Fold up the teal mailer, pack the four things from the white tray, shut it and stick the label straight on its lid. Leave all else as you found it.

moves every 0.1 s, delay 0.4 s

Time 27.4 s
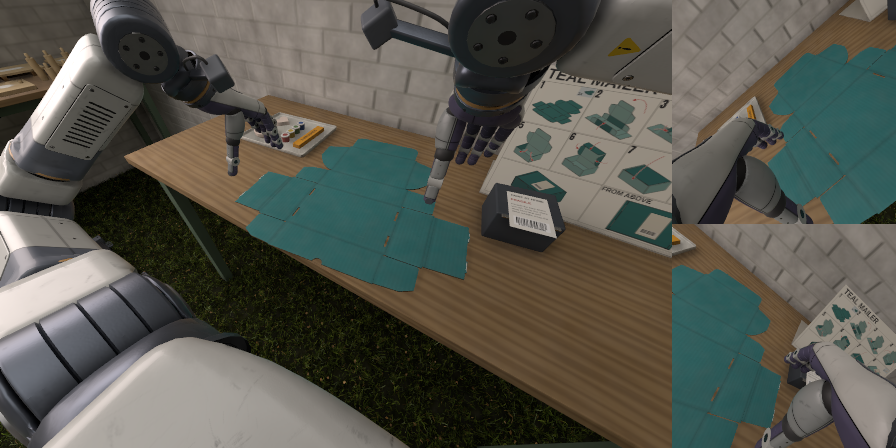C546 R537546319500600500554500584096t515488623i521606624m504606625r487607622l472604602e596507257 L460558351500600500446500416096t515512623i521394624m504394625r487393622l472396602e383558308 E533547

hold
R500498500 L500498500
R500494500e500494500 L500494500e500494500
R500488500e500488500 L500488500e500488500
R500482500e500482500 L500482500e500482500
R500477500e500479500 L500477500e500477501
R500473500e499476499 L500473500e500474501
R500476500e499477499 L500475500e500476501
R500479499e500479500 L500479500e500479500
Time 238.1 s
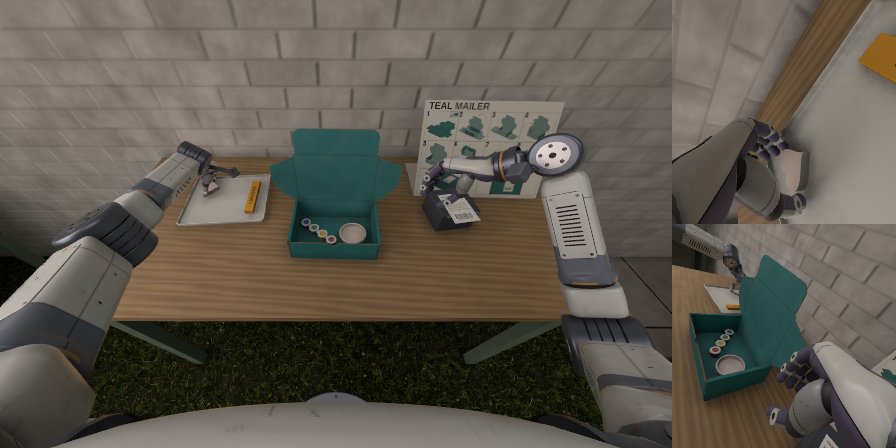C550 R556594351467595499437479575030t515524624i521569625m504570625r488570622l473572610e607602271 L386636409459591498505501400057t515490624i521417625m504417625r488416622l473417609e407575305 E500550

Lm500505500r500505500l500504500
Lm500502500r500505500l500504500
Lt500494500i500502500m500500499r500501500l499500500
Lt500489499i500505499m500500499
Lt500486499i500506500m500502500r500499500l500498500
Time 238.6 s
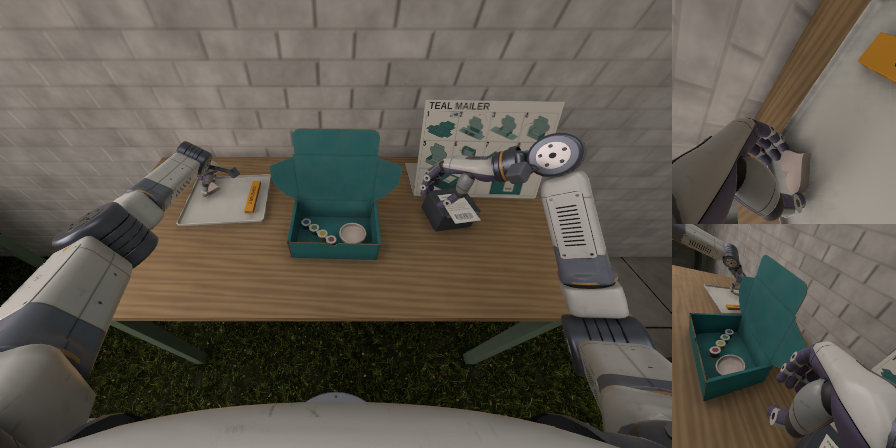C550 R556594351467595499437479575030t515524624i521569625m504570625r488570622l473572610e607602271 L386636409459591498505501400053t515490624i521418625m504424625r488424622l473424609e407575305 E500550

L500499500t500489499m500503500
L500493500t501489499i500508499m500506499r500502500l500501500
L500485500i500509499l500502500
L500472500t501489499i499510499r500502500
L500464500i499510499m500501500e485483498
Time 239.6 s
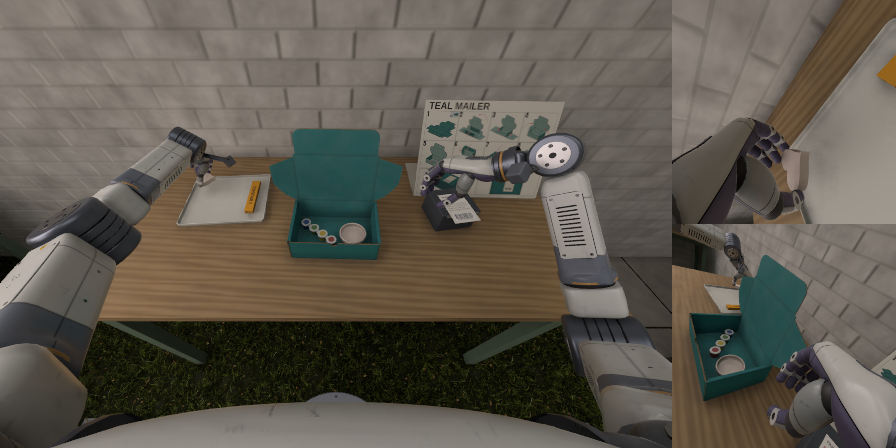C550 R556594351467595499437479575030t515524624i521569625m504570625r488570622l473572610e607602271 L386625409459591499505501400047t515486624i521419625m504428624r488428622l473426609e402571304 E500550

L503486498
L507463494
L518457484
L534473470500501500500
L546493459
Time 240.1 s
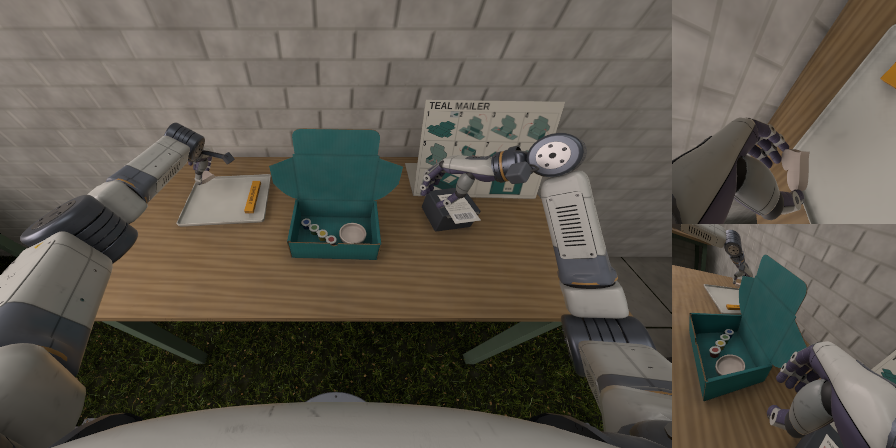C550 R556594351467595499437479575030t515524624i521569625m504570625r488570622l473572610e607602271 L386624409459591498505500400047t515486624i521419625m504428624r488429622l473426609e401570304 E500550

L550500456499501500500e480506482
L552502455e486505486
R500500500 L552501455e492505491
L553501454499501499500e496507494
L552501455e501507498
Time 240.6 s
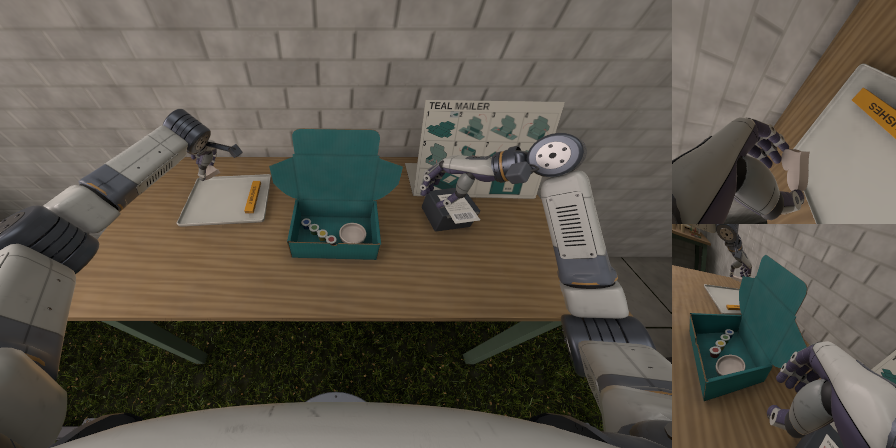C550 R556594351467595499437479575030t515524624i521569625m504570625r488570622l473572610e607602271 L401611396459591499504501400047t515486624i521419625m504428625r488429622l473426609e390569297 E500550

L552502455499501500500e506508502
L552502456499501500500e511509506
L553501455e515510509
L554501456499501500500e521511513
L556501461499501500500e530512518
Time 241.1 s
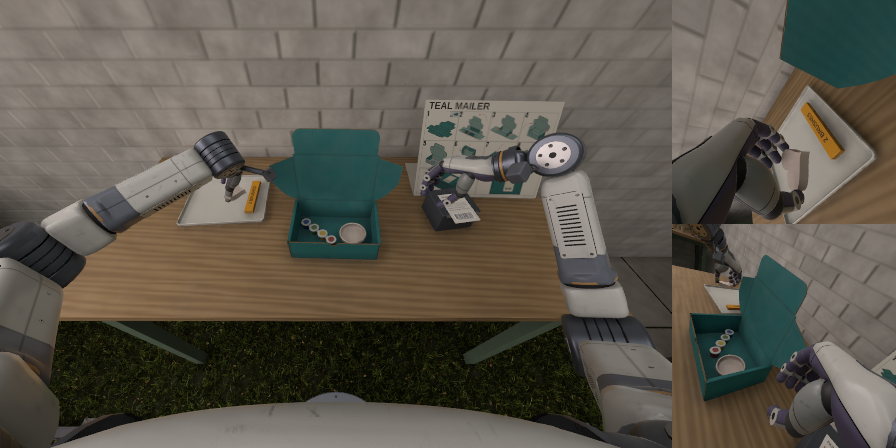C550 R556594351467595499437479575030t515524624i521569625m504570625r488570622l473572610e607602271 L427611373459591500503501400047t515486624i521419625m504428625r488429622l473426609e386572292 E500550

L560501471499501500500e540512523
L565501484499501500500e550510527
L568501497499501500500e558507527
L568500505499501500500e562504524
L568500507e563498521
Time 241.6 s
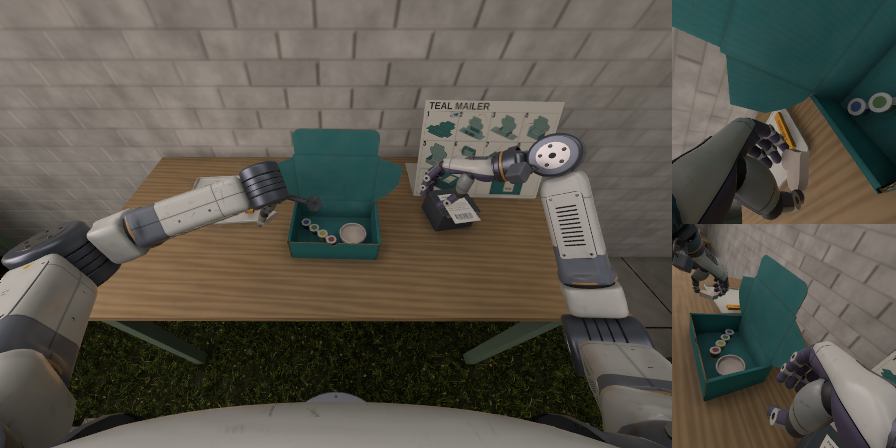C550 R556594351467595499437479575030t515524624i521569625m504570625r488570622l473572610e607602271 L454611352459591501501501400047t515486624i521419625m504428625r488429622l473426609e394577297 E500550

L568500507500502499500e561486520
L568500508t501488499i499510499m501500501l500501500e560474518
L559510509e553482510
L541531510500501500500
L522546508
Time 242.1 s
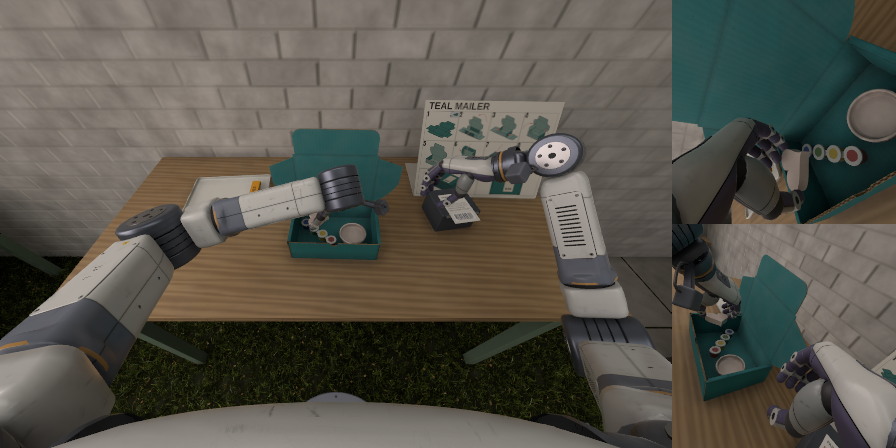C550 R556595351468595499437479575030t515524624i521569625m504570625r488570622l473572610e607602271 L484612351459591500500500400047t515486624i521419625m504428625r488429622l473426609e423580309 E500550

L507545505
L500536502
L498525500
L499515500
L500507500
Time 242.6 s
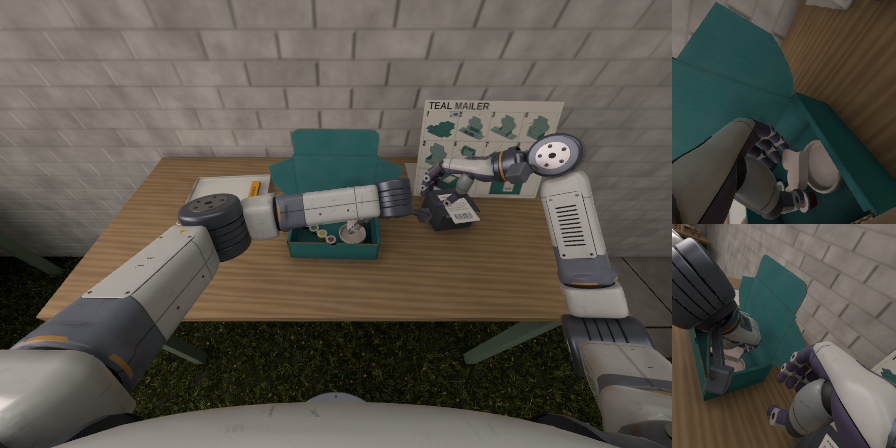C550 R556595351467595499437479575030t515524624i521569625m504570625r488570622l473572610e607602271 L510622356459591501498500400047t515485625i521419625m504428625r488429622l473427609e447576313 E500550

Li499509499
hold
hold
L499503501
L499505501500500500500t501491499i499506500
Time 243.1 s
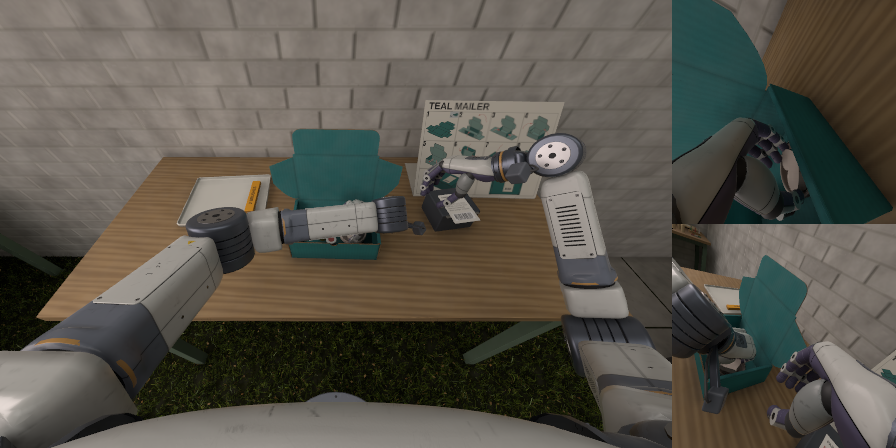C549 R556594351467595499437479575030t515524624i521569625m504570625r488570622l473572610e607602272 L510633356459591501498500400047t515486625i521419625m504428625r488429622l473427609e448582311 E500550

Lt500497500i500502500
Lt500501500i500499500m500499500r500499500l500499500
Lt500503500i501496500m500496500r500496500l500496500
Lt500504500i501494500m500494500r500494500l500494500
Lt501507500i501489500m500488500r500487500l500486500
Li501487500m500485500r500489500
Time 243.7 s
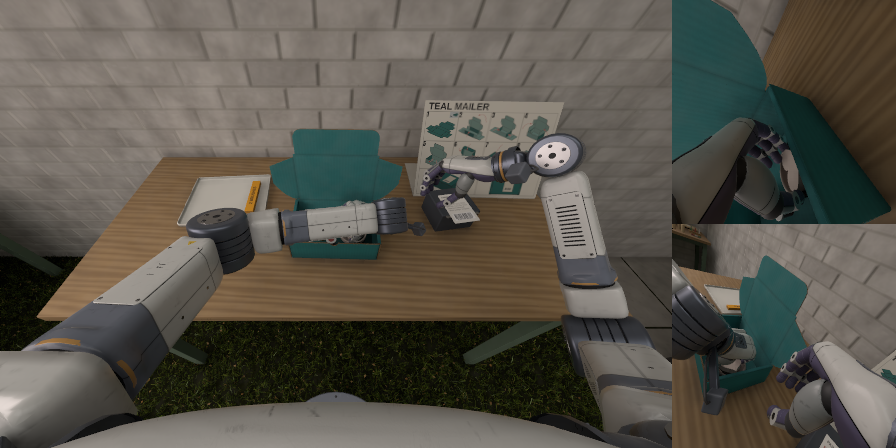C549 R556594351467595499437479575030t515524624i521569625m504570625r488570622l473572610e607602272 L510633356459591502497501400047t515486625i520419625m504428625r488429622l473427609e448582311 E500550

Lt501505500i501486500m500490500r500492500
Lt500500499i501488500m500497500
Lt499498500i502491499
L499502500
Lm500501500
